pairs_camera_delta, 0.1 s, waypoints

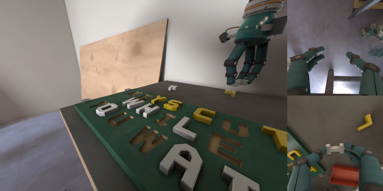R 274 -50 277, 1 94 35, 94 -12 31, 42, tips 0 -30 146, 12 29 147, -12 29 147. L -547 -112 245, 0 94 35, 70 25 -67, 56, tips 0 37 145, 12 -35 147, -12 -36 146. Base. Camera 132, 0 -94 -34

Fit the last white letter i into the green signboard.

R: position x=-120 y=+21 z=-56 rotation rx=-0.3 ry=-13.3 rz=-4.2 grip=-15 thumb thumb_x=+0 thumb_y=+13 thumb_z=-4 index index_x=+0 index_y=-10 index_z=-3 middle middle_x=+0 middle_y=-10 middle_z=-3 | L: position x=+0 y=-1 z=+0 rotation rx=+0.2 ry=+0.1 rz=+0.1 grip=-1 thumb thumb_x=+0 thumb_y=+0 thumb_z=+0 index index_x=+0 index_y=-1 index_z=+0 middle middle_x=+0 middle_y=+0 middle_z=+0 | base forward=+0 left=+0 turn_left=+0.0
